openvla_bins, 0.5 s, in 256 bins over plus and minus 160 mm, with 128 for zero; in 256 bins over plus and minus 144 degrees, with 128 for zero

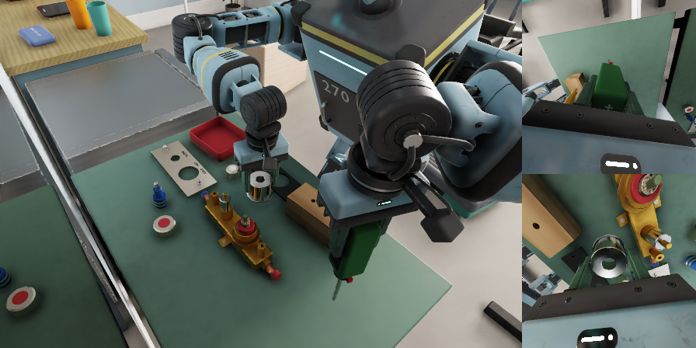R -2 20 805, -3 72 69, -92 25 -31, 56. L 125 91 457, -1 72 70, -96 19 -20, 42. Base. Camera 1517, 2 -72 -69

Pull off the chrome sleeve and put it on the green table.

129 159 168 128 131 131 116 128 128 128 128 128 128 69 128 128 128
